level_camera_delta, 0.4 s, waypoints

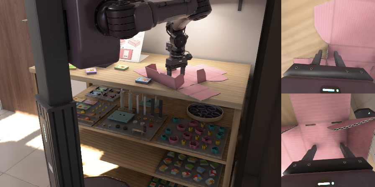R 181 487 1285, -1 100 0, -80 -1 -60, 80. L 197 460 1482, 0 100 0, 60 0 -80, 40. Base. Camera 506, 0 40 92, 100 0 0

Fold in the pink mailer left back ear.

R500512500500500500500 L499499500500500500500 B500500500
